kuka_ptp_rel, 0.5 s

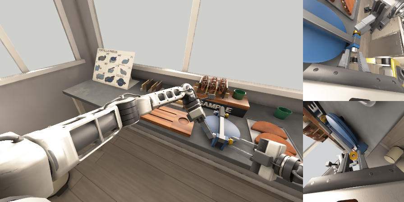R joints 30 60 -49 110 -91 21 87, 494 -148 60, 58 72 -38, -57 3 -82, 24. L joints 71 4 -70 41 -64 85 -52, 503 -62 60, -38 -68 -62, -88 7 47, 26. Torso joints 407. Base. Head 24 34. Camera 121 36 438, 75 34 -56, 41 -91 0

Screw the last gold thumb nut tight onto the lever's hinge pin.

R: PTP_REL {A1 12.07, A2 -3.35, A3 -2.12, A4 -6.97, A5 7.39, A6 24.37, A7 19.23}
R: GRIP(0.0)
L: PTP_REL {A1 -2.96, A2 14.40, A3 -2.75, A4 33.00, A5 -13.68, A6 -22.99, A7 1.96}
L: GRIP(14.2)
